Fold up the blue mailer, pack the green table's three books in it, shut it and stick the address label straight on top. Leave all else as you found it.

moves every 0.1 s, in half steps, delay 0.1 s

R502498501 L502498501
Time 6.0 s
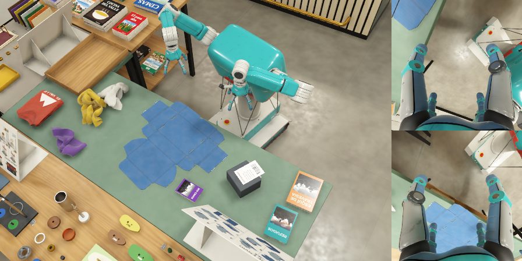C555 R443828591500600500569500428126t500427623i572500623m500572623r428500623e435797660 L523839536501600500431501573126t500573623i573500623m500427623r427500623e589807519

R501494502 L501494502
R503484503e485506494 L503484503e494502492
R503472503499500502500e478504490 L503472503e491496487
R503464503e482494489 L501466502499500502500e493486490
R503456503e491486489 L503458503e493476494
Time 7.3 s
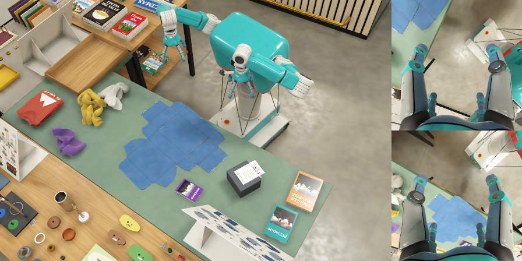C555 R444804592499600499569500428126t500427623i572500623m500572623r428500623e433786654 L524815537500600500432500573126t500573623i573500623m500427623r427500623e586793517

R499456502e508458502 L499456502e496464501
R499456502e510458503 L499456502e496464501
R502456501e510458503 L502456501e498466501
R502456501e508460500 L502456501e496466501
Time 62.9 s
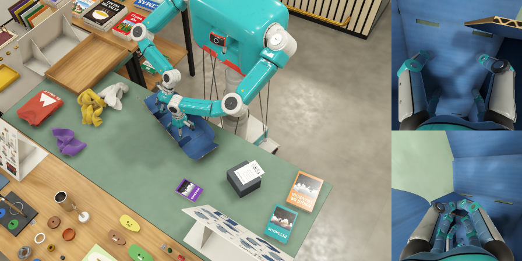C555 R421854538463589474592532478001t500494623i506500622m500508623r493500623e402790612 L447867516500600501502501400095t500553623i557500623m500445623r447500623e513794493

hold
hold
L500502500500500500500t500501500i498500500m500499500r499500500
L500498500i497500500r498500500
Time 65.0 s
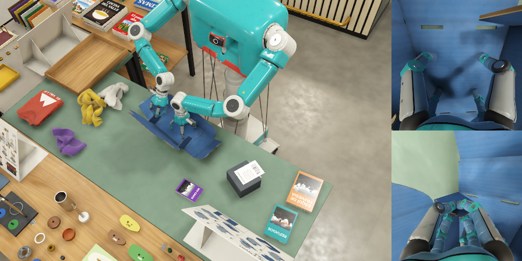C555 R417854531468590469595531492001t500494623i507500622m500508623r493500623e401786610 L450867518497600497499497400096t500555623i554500623m500445623r445500623e515795491

L506526502i501500500
R499510502501500498500
R507514510508504494500 Lm500500501
R514518516513510491500
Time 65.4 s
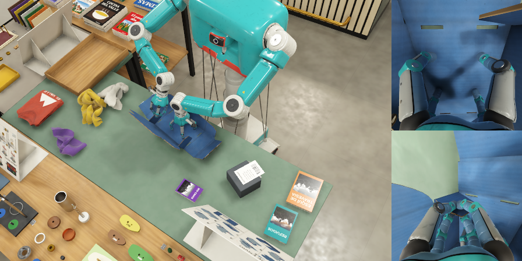C555 R417854531468590470595531492001t500494623i507500622m500508623r493500623e401786609 L450867518498600499499499400096t500555623i555500622m500445622r445500623e515795492

R519522520508510492500 Li501500501
R518526524504508495500r531499475
R518530524498504499500
R517532521498502501500 Lm500501502
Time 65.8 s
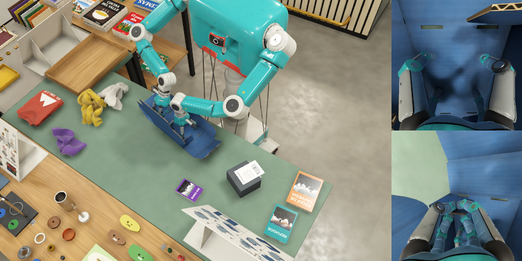C555 R420856534469592474595528487001t500494623i507500623m500508623r492500623e402788609 L450867518499600499499499400096t500555623i555500622m500445622r445500623e515795492

R512524516500502500500
R506516510 Li501500502
hold
Ri472499476m500471477r531499475
hold
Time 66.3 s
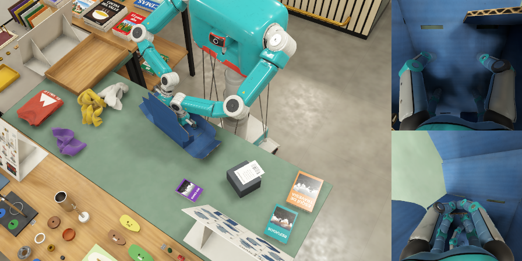C555 R421858535467590471594530485001t500494623i507500623m500508623r492500623e403790611 L450867518499600499498499400096t500555623i555500623m500445623r445500623e515795492

hold
R502524507t500525481i470499474m500469475r533499472 Li502500501
R500530506
R500532506m500468472
R500532506505502497500 Lt500497500i498500501m500503501r503500500
L508514500498498501500t500495500i493500500m500507500r507500500
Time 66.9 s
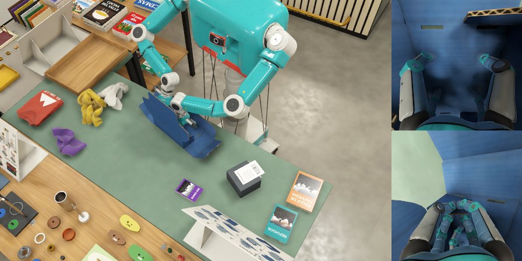C555 R421858535467590471594530485000t500494623i507500622m500508623r492500623e403790611 L450867518498600499499499400096t500555623i554500623m500445623r445500623e515795492

L511504497t500489500i484500500m500516500r516500500
L508492492t500482499i472500497m500529497r527500497
L505482489t500480497i470500495m500531495r529500495
L503476490t500480496i473500493m500527493r526500493
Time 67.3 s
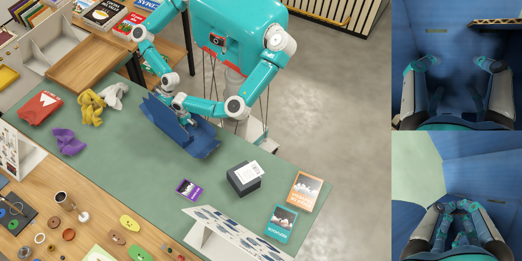C555 R421858535466590471594531485000t500494623i507500622m500508623r492500623e403791611 L452866518498600498499498400073t500544623i541500623m500458623r458500623e517795490

L503474490500500500500t500506501i512500502m500489502r489500502
L503474490i519500504
L502474492t500507502i515500504m500486504r486500504
L503476490t500502501i507500501m500493501r493500501
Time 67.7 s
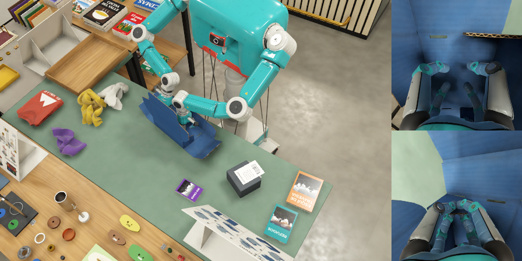C555 R421858535466590471594531485000t500494623i507500622m500508623r492500623e403791611 L453861516498600498499498400057t500538623i533500622m500467622r467500622e518793487

L505476491501498498500t500496500i499500500m500502500r502500500
L507474491502494499500i494500499m500506499r506500499
L507474490502492499500t500496500i497500500m500504500r503500500
L511474489502486499500t500495499i493500499m500507499r507500499
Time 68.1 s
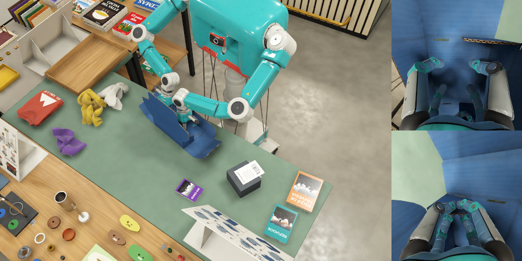C555 R421858535466590471594531485000t500494623i507500622m500508623r492500623e403791611 L455856515498600498501498400061t500538623i537500623m500463623r463500623e519791484

L515474490502478501500t500488497i485500496m500515496r515500496
L522476489504470501500t500498500i498500500m500502500r502500500
L524478490504464499500t500493499i491500498m500510498r509500498
L524482490504462499500t500501501i503500502m500496502r497500502
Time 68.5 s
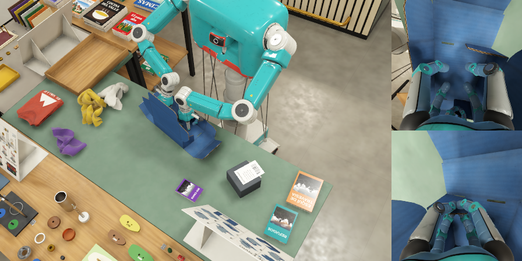C555 R421858535466590471594531485000t500494623i507500622m500508623r492500623e403791611 L459850513498600500517500401042t500529622i526500621m500474621r474500621e524790480

L524484490504464501500t500497500i496500500m500503500r504500500
L522484489506464502500t500500501i502500502m500497502r498500502
L524486490506462502500t500497499i496500499m500505499r504500499
L525488492504464501500t500499501i500500501m500500501r500500501
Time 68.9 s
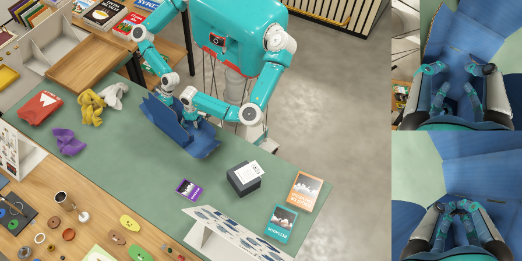C555 R421858535466590471594531485000t500494623i507500622m500508623r492500623e403791611 L464846511497600503544504410041t500528622i526500622m500474622r474500622e530792477

L526488495504464501500t500497500i495500499m500505499r505500499
L528490495506462502500t500491497i486500495m500513495r514500495
L530492496505464504500t500496501i497500501m500503501r503500501
L532494497505464505500t500496499i496500499m500504499r504500499
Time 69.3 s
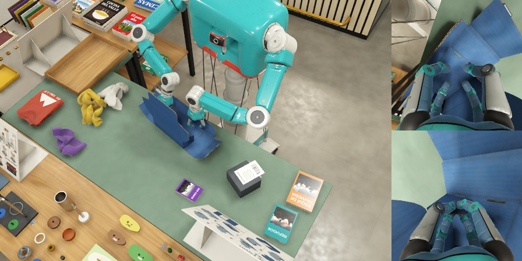C555 R421858535466590471594531485000t500494623i507500622m500508623r492500623e403791611 L470844510494600505568508427033t500524622i522500622m500478622r478500622e538794475

L532496498505464505500t500502502i503500503m500497503r497500503
L535500500505464505500t500499500i498500500m500502500r502500500
L537502500504464507500t500493497i491500496m500510496r509500496
L539502503506464508500t500496501i498500501m500502501r502500501
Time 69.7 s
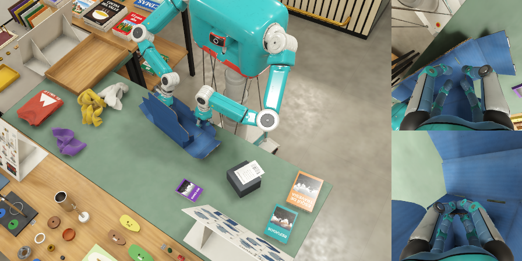C555 R421858535466590471594531485000t500494623i507500622m500508623r492500623e403791611 L478843510488599506585513448028t500522623i519500622m500480622r481500622e548798474

L539502503506464508500t500495499i494500498m500506498r506500498
L539504503506466508500t500502502i503500503m500497503r497500503
L539506503504466507500t500499500i499500500m500501500r501500500
L541512503504466507500t500492496i490500495m500511495r510500495
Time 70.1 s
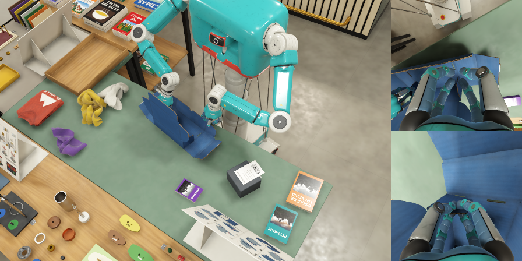C555 R421858535466590471594531485000t500494623i507500622m500508623r492500623e403791611 L487843511480598506594521474017t500516622i514500621m500486621r486500621e561802476

L536520504504468507500t500496501i498500501m500503501r502500501
L528534506503478505500i499500502r501500502
L519548507501488502500t500500503i502500504m500498504r498500504
L513558506t500497501i498500502m500502502r502500502
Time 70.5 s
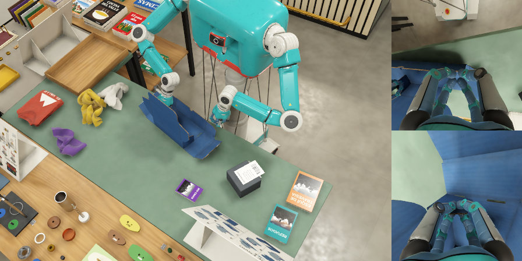C555 R421858535466590471594531485000t500494623i507500622m500508623r492500623e403791611 L495848512474596503596526496010t500513622i511500622m500489622r489500622e573806480

L509556505t500495500i496500500m500504500r504500500
L503534503t500494500i494500500m500506500r506500500
L500512500t500494500i494500500m500506500r506500500
Lt500495500i494500500m500506500r506500500
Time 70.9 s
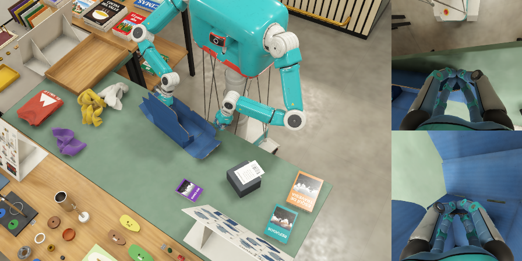C555 R421858535466590471594531485000t500494623i507500622m500508623r492500623e403791611 L497859513473596503596527498004t500509623i509500623m500491624r491500623e578809484

Lt500497499i496500498m500504498r504500498
Lt500494496i491500495m500509495r509500495
Lt500493496i491500495m500510495r509500495
L497498497t500493497m500509496
L495498496
hold
